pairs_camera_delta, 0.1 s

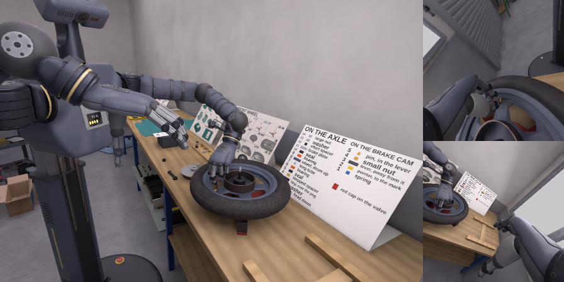R -110 16 412, 23 89 39, 93 -32 18, 96, tips 15 -11 124, 21 103 125, 4 105 126, -13 105 122, -28 103 103. L 20 137 810, -2 94 34, 57 -27 77, 0, tips 17 -43 124, 23 -50 123, 6 -60 125, -10 -43 56, -22 -42 51. Base. Camera 523, 2 -94 -34

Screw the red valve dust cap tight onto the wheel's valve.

R: position x=+0 y=+1 z=-1 thumb thumb_x=+0 thumb_y=+0 thumb_z=+0 index index_x=+0 index_y=+2 index_z=+0 middle middle_x=+1 middle_y=+0 middle_z=+0 ring ring_x=+0 ring_y=+1 ring_z=+0 little little_x=+0 little_y=+0 little_z=+0 | L: position x=-2 y=+1 z=-1 rotation rx=+0.2 ry=-12.7 rz=-4.5 thumb thumb_x=-6 thumb_y=-15 thumb_z=-7 index index_x=+0 index_y=-1 index_z=-1 middle middle_x=+0 middle_y=+10 middle_z=-4 ring ring_x=+0 ring_y=+0 ring_z=+0 little little_x=+1 little_y=+0 little_z=+0 | base forward=+0 left=+0 turn_left=+0.0
